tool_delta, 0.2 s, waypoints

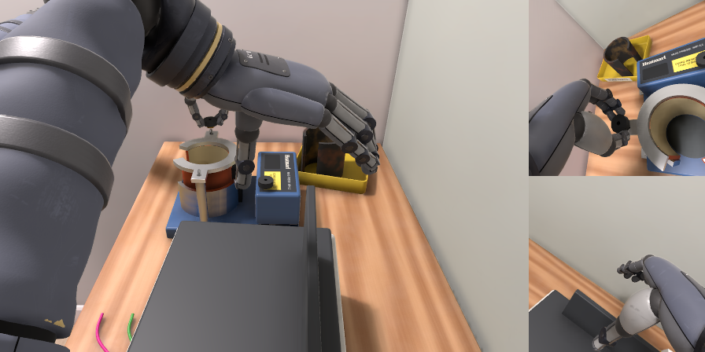R 35 202 340, 21 97 15, 97 -22 11, 96, tips 15 -12 123, 21 106 124, 4 106 125, -13 107 122, -28 104 102. L -113 345 758, 0 100 0, -91 0 -41, 21, tips 15 -29 124, 23 -65 125, 6 -65 125, -10 -43 56, -22 -42 51. Base. Camera 517, 0 54 84, 100 0 0

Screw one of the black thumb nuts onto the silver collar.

R500500500 L499499504500500500485t501489497i499506498m500505498r500500500l500500500 B500500500
